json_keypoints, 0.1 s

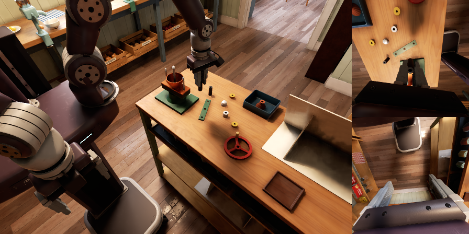R 286 -9 265, 0 0 -100, 0 100 0, 94. L 209 539 192, 1 1 -100, -34 -94 -2, 17. Base. Camera 579 22 693, -48 46 -75, 75 66 -7
{"right": {"points": [286.5, -8.6, 384.8, 286.2, -65.9, 264.9, 286.1, 48.1, 264.7]}, "left": {"points": [208.2, 537.5, 311.5, 203.2, 521.8, 191.2, 215.8, 556.5, 191.8]}, "base": [0.0, 0.0, 0.000]}

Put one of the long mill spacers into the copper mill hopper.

{"right": {"points": [286.0, -9.2, 385.0, 285.9, -66.3, 265.0, 285.9, 47.7, 264.9]}, "left": {"points": [162.6, 541.3, 342.5, 160.5, 532.1, 222.5, 164.9, 551.6, 222.6]}}
